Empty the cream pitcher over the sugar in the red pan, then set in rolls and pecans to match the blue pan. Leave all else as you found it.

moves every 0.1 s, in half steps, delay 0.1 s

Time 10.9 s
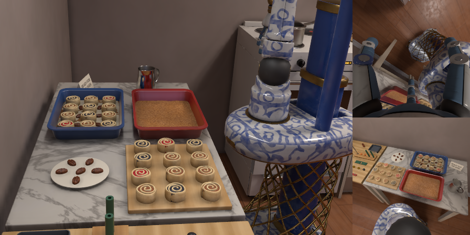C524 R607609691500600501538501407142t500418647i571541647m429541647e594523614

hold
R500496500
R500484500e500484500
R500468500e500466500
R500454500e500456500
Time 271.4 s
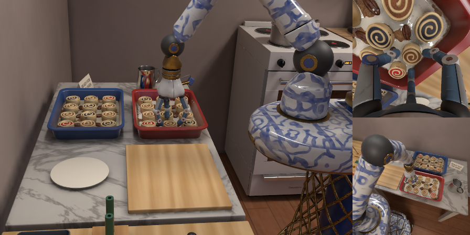C524 R500640565500600500521500402054t500465647i531517646m469518646e550516567

R494392506500516500500
R492402510500532500500
R488406516500544498500
R486406518500548498500
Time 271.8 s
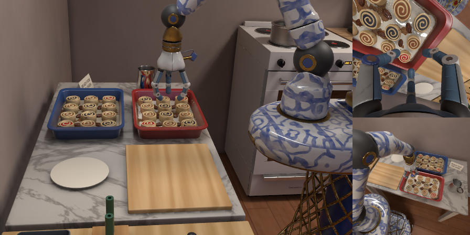C524 R498618567499600501506501400054t500465647i531517646m469518646e562507563

R486416516500546500500
R488430514500540500500
R492450512498528500500
R494470508498518500500
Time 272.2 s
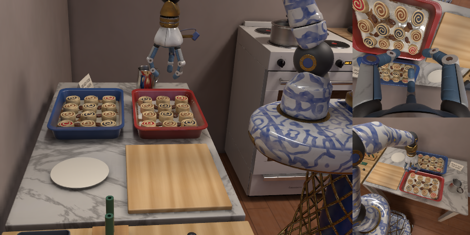C524 R496601570500600500475500403054t500465647i531517646m469518646e568503559

R496486504500510500500
hold
hold
hold
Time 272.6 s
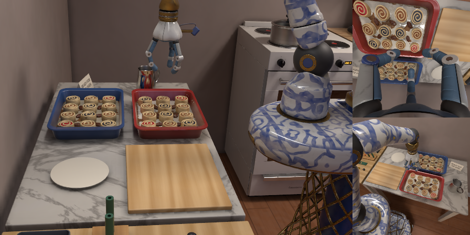C524 R495599571500600500469500405054t500465647i531517646m469518646e569503558

hold
hold
hold
hold
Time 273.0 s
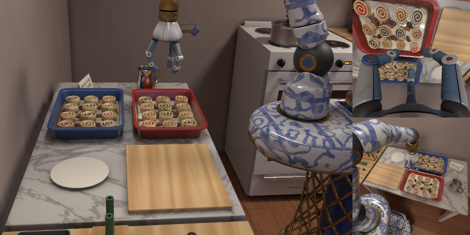C524 R495599571500600500469500405054t500465647i531517646m469518646e569503558

hold
hold
hold
hold
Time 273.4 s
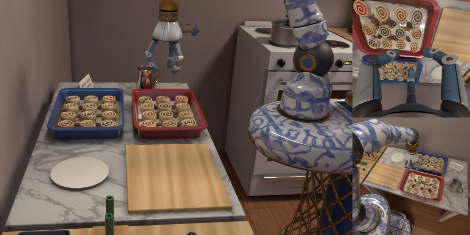C524 R495599571500600500469500405054t500465647i531517646m469518646e569503558

hold
hold
hold
hold
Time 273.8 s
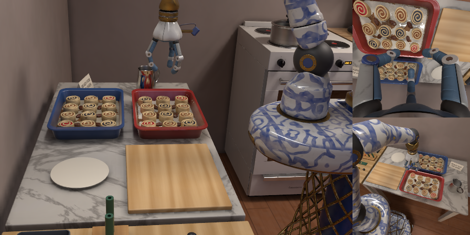C524 R495599571500600500469500405054t500465647i531517646m469518646e569503558

hold
hold
hold
hold
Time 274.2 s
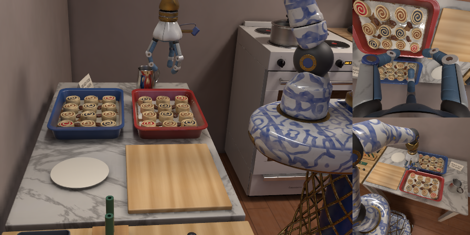C524 R495599571500600500469500405054t500465647i531517646m469518646e569503558

hold
hold
hold
hold
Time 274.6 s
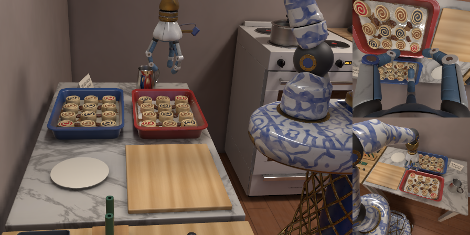C524 R495599571500600500469500405054t500465647i531517646m469518646e569503558

hold
hold
hold
hold
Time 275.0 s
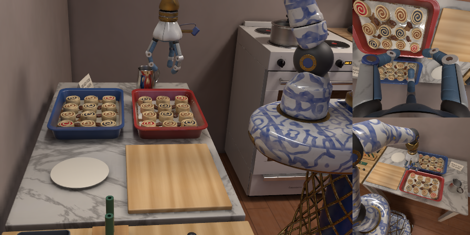C524 R495599571500600500469500405054t500465647i531517646m469518646e569503558

hold
hold
hold
hold
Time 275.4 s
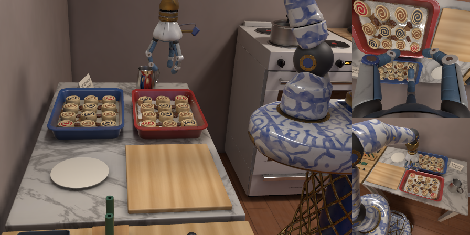C524 R495599571500600500469500405054t500465647i531517646m469518646e569503558

hold
hold
hold
hold
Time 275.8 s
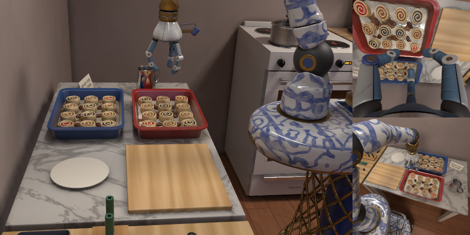C524 R495599571500600500469500405054t500465647i531517646m469518646e569503558

hold
hold
hold
hold
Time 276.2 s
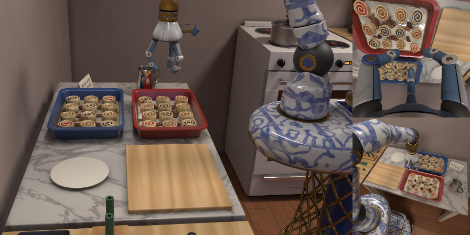C524 R495599571500600500469500405054t500465647i531517646m469518646e569503558

hold
hold
hold
hold
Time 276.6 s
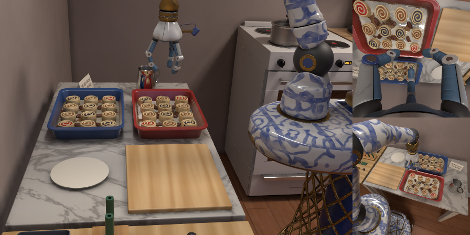C524 R495599571500600500469500405054t500465647i531517646m469518646e569503558

hold
hold
hold
hold
